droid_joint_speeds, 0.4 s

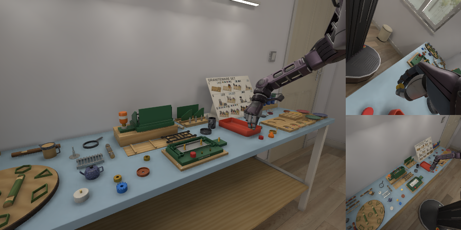R joints -15 68 -16 75 118 -60 -109, 282 -417 75, 0 -1 -100, 25 97 -1, 8, tips 12 29 105, 20 50 106, 5 49 106, -8 35 47, -18 35 43. Torso joints 801. Base. Camera 175 391 355, 55 -79 -29, -82 -57 -1

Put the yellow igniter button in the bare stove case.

[0.12, 0.01, -0.31, 0.77, -0.65, 0.91, 1.55, 1.00, 0.000, 0.000, 0.000, 0.000, 0.000, 0.000, 0.000, 0.000, 0.000, 0.000, 0.000, 0.000, 0.000, 0.000, 0.000, 0.000, 0.000, 0.000, 0.000]
